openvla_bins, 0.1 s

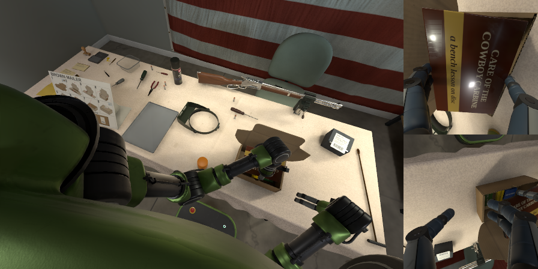R 441 286 658, -11 14 98, -88 -47 -3, 60, tips 0 -39 145, 12 38 147, -12 38 146. L 303 145 771, 25 9 96, -25 97 -3, 126, tips 0 72 145, 12 -75 146, -12 -75 146. Base. Head 24 60. Camera 1627, 0 -50 -87

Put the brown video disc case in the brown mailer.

128 128 128 128 128 128 121 128 128 128 128 128 128 128 128 128 130 130 134 128 124 132 232 128 128 128 128 128 128 128 128 128 128 128 128 128 128
